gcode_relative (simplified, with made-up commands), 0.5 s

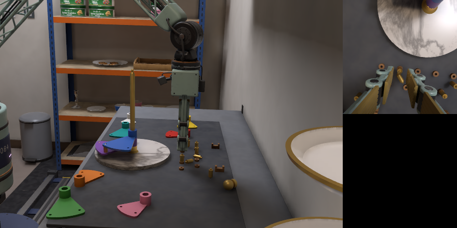R 857 -256 866, 0 0 -100, 1 100 0, 31. Base. Camera 853 -1413 1293, -3 96 -28, 100 4 3

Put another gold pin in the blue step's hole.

G91 G1 X0.0 Y0.1 Z-33.4
